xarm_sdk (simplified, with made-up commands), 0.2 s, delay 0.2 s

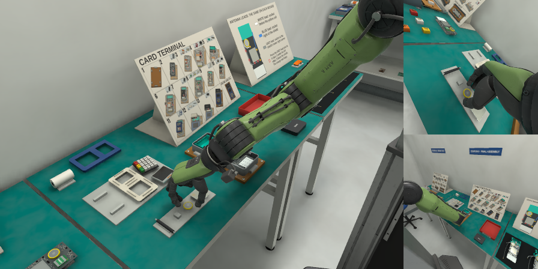R 396 -372 848, 0 1 -100, 66 -75 0, 34, tips 15 22 124, 23 71 126, 6 71 126, -10 40 66. Base. Camera 713 89 1443, -51 -65 -57, -79 61 0
arm.set_servo_cartesian([396.1, -372.5, 848.2, -179.8, -0.3, 41.2])
arm.set_gripper_position(297)
arm.move_thumb(15.0, 22.3, 124.3)
arm.move_index(23.4, 70.8, 125.7)
arm.move_middle(5.9, 70.9, 125.6)
arm.move_ring(-9.9, 40.3, 65.9)
base.move(0.0, 0.0, 0.0)

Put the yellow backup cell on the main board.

arm.set_servo_cartesian([396.2, -373.0, 843.6, -180.0, -0.2, 41.2])
arm.set_gripper_position(302)
arm.move_thumb(15.1, 22.0, 124.6)
arm.move_index(23.4, 71.0, 125.7)
arm.move_middle(5.9, 71.1, 125.7)
arm.move_ring(-9.9, 40.3, 66.1)
base.move(0.2, 0.0, 0.0)
